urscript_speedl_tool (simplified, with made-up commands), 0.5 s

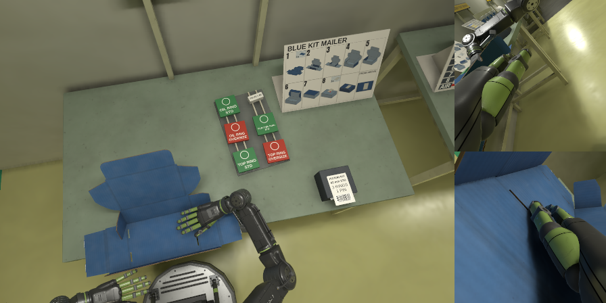R -102 1188 123, -32 95 -3, -86 -31 -40, 30, tips 55 104 74, 27 143 97, 5 153 102, -17 143 99, -40 123 85. L -361 1155 -133, 38 92 13, -88 40 -24, 28, tips 56 -104 74, 27 -144 97, 4 -151 106, -17 -145 98, -47 -117 90. Base. Camera 1945, 0 94 34, 100 0 0

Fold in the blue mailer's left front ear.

right: speedl(in_tool([0.000, 0.000, 0.000, 0.00, 0.00, 0.00]), a=5)
right: rq_move(215)
right: set_thumb([0.000, 0.000, 0.000])
right: set_index([0.000, 0.000, 0.000])
right: set_middle([-0.001, -0.002, 0.001])
right: set_ring([0.000, 0.000, 0.000])
right: set_little([0.000, 0.000, 0.000])
left: speedl(in_tool([0.028, 0.022, 0.009, 0.05, 0.00, -0.01]), a=5)
left: rq_move(180)
left: set_thumb([0.000, 0.000, 0.000])
left: set_index([0.000, 0.000, 0.000])
left: set_middle([0.000, 0.000, 0.000])
left: set_ring([0.000, 0.000, 0.000])
left: set_little([0.013, -0.014, -0.010])
set_base([0.000, 0.000, 0.000])
